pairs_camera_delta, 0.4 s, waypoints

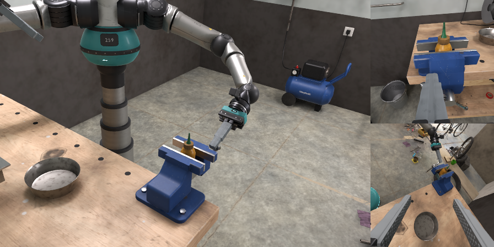R -400 -236 851, 73 62 29, 26 14 -96, 80. L 86 64 964, -55 71 -44, -82 -35 46, 0. Camera 647, 6 -86 -50

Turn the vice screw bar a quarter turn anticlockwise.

R: position x=+0 y=+0 z=+0 | L: position x=+23 y=+45 z=+2 rotation rx=+5.1 ry=-8.4 rz=-8.4
